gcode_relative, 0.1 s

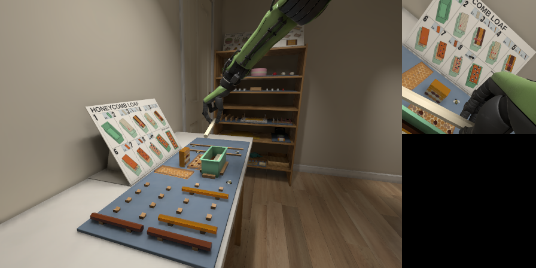R 76 -815 193, -10 -2 -99, 74 -68 -6, 9, tips 15 35 124, 23 59 126, 6 60 125, -10 44 55. Base. Camera 422 -135 330, -38 -89 -25, -92 39 -1

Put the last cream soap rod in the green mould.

G91 G1 X0.1 Y0.2 Z-8.0 A0.0 B0.0 C0.0 S0.0
